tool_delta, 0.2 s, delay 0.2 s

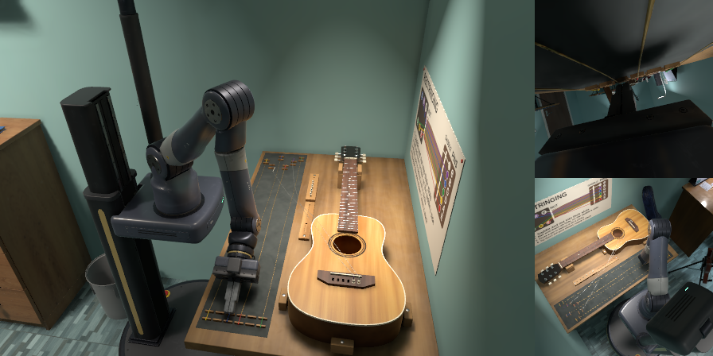R -126 792 657, -17 46 -87, 98 1 -19, 1. Base. Camera 816, -2 54 84, 100 4 0

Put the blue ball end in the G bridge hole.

R454509457502512508499 B500500500
